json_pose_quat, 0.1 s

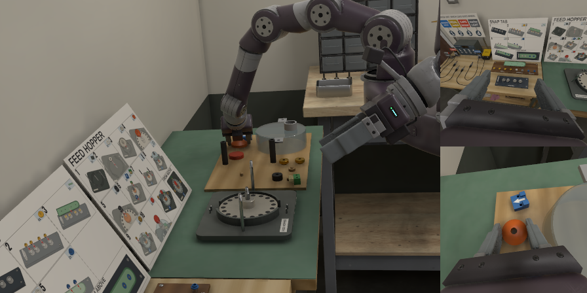R 370 -632 33, -15 -67 -72, -98 21 0, 52. L 400 348 339, 85 -14 -50, -29 -93 -23, 94. Base. Camera 699 1215 678, -13 -93 -33, -98 18 -10
{"right": {"position": [0.370, -0.632, 0.033], "rotation": [0.289, 0.583, -0.723, 0.233], "gripper": 0.052}, "left": {"position": [0.400, 0.348, 0.339], "rotation": [0.025, -0.846, 0.187, -0.500], "gripper": 0.094}, "base": [0.000, 0.000, 0.000]}

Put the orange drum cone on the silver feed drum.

{"right": {"position": [0.372, -0.621, 0.059], "rotation": [0.287, 0.589, -0.717, 0.235], "gripper": 0.042}, "left": {"rotation": [0.025, -0.845, 0.187, -0.500]}}
